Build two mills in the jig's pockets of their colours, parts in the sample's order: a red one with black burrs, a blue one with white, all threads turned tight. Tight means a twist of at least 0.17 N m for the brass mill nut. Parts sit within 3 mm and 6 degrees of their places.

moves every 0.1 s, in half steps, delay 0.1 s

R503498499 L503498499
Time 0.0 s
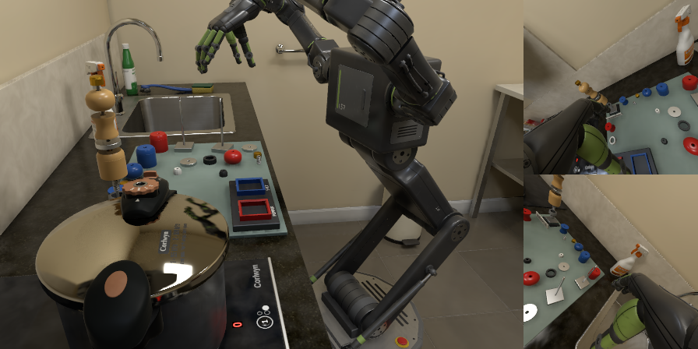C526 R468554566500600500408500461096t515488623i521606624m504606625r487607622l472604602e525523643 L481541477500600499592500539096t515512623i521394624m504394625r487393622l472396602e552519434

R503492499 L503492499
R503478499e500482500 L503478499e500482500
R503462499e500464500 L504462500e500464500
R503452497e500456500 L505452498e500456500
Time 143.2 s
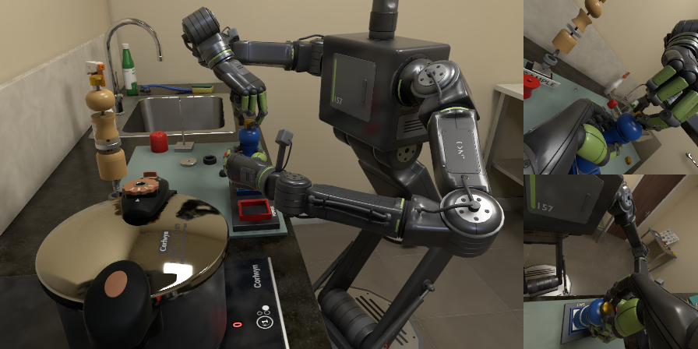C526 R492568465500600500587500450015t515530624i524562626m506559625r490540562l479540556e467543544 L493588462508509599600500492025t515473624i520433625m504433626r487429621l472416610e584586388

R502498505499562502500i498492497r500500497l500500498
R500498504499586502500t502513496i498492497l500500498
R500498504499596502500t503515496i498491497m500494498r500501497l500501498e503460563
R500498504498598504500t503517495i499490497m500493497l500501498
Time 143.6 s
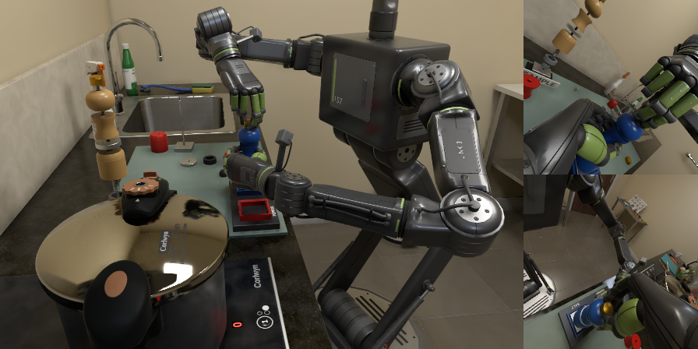C526 R492568465500600501545501410015t514530624i524561625m506559625r491540559l479540553e467537556 L493588463508509599600500492025t515473624i520433625m504433626r487429621l472416610e584586388

R501498503496596503500t503518495
R501498503497592501500i498490497r499501498l500501499
R501496503497590501500
R499496502499594502500e519440467 Lt502471489m500513494l500501500
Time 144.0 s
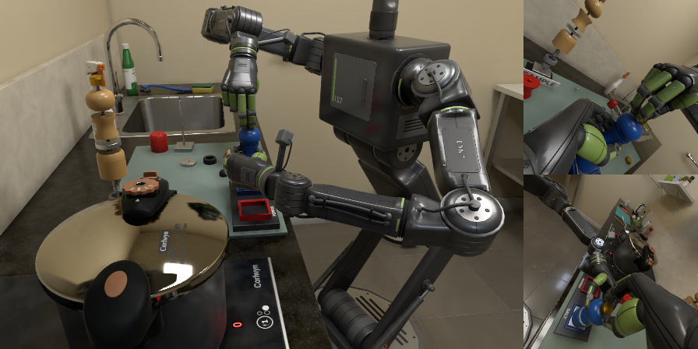C526 R492568465500600500485500401014t514531624i524561626m506559625r490541557l478541551e469529560 L493588463508509599600500492025t515473624i520433625m504434626r487429621l472416610e584586388

R500496500499596502500t504518494r500502499
R500496500498598504500e529438432
R499494502496598503500
R497494501496600503500
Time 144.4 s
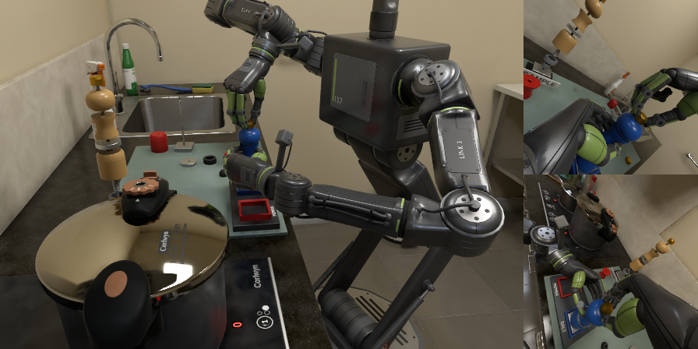C526 R492569465500600500423500436014t514531624i524561626m506559625r490543556l478541551e474516550 L493588462508509599600500492025t515473624i520433625m504434626r487429621l472417610e584586388

R497494501499600502500e542464411
R499492502499600502500
R501494503499598502500e557460426
R499494502499600502500e572448432
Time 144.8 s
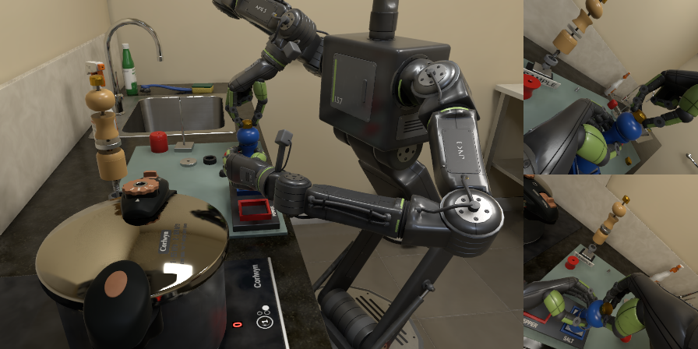C526 R492569465500600500401500515014t514531624i524561626m506559625r490543556l478541551e486505528 L492588462507508599600500492025t516473624i520433625m504434626r487429621l472417610e584586388

R499492502498600504500e544488437
R501492503496596503500e507534443
R501494503498564499500e496532464 Lt501473490r501504500
R499494502500526500500t506518494
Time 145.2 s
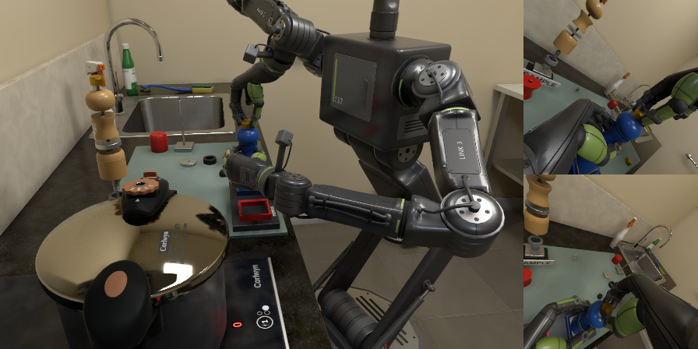C526 R492569465500600500430500571014t513531624i524561626m506559625r490543556l478541551e491506517 L492588462507508599600500493025t516473624i520432625m504433626r487429621l472417610e584586388

hold
R503492504
Rt505515496i498491497m500494498
R501494503499488497500t502506499i499496499m500498499
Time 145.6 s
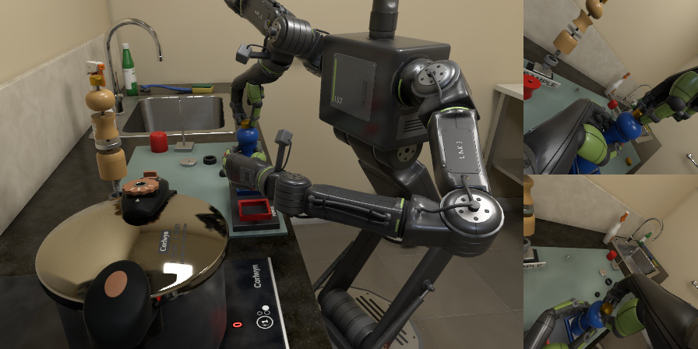C526 R492569465499600500432499573014t514531624i524561626m506559625r490543556l478541551e491506517 L492587462507509599600500493025t516473624i520432625m504433626r488429622l472417610e584586388

R499494502499474497500t500499500i500501500m500501500
R499494502501448498500t500498500i500503500m500503500e501476528
R501496503502420496500t500497500i500505500m500505500e513452549 Lt500472490r500505499
R502498505503406495500t501496500i500508500m500509500r500498504l500499502e496462563
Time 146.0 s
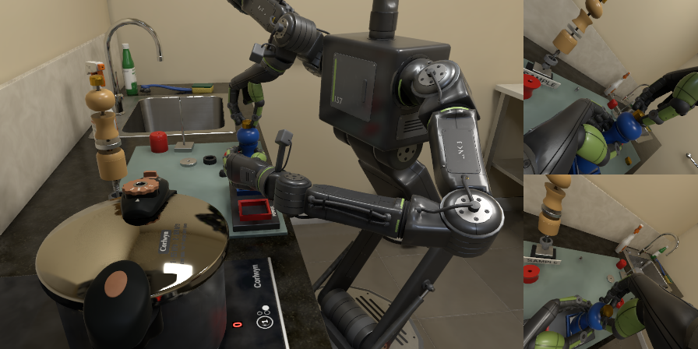C526 R492568465499600500409499541023t513525625i523564626m506562625r490543556l478541551e492501523 L493588462508509599600500492025t516473624i520433625m504433626r488429622l472417610e584586388

R502500505502402496500t501497499r500499503l501498505e465500572
R503500504502402496500t501498499i500503500m500504500r500498507
R503502504502402496500r500500504l500499502
R504500502502404496500t501500500r500500503l500500502
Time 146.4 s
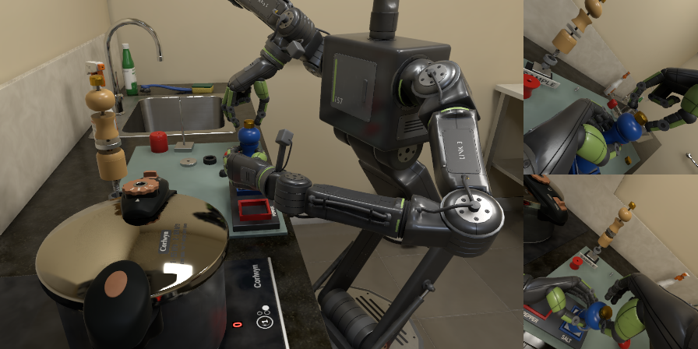C526 R492568465500600500405500468033t515521624i523570626m506569625r490541562l479539556e483503540 L493588463508509599600500492025t515474624i520433625m504433626r488430621l472417610e584586388

R505500503502404496500t500502501r500500502
R504500505502404496500t500503501r500500502e460552581
R503500504502402496500t500503500r500500502l500500502
R504500502499404497500
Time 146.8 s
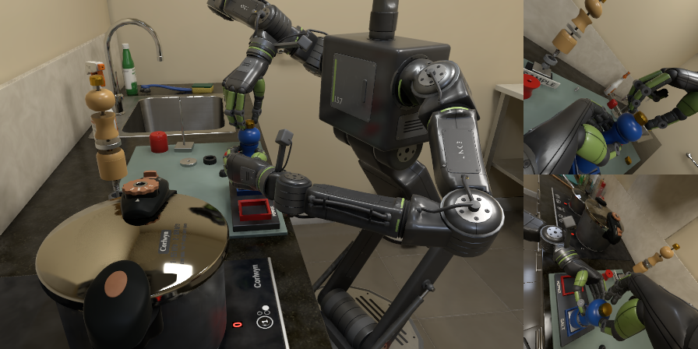C526 R492568465500600501444501417031t515523625i523570626m506569625r490541564l478539557e476511553 L493588463508509599600500492025t515474624i520433625m504433626r488430621l472417610e584586388

R504500502499410497500r500499501
R504500502502412496500r500499501l501500501
R502498501502410496500e472586488
R502498501501408498500
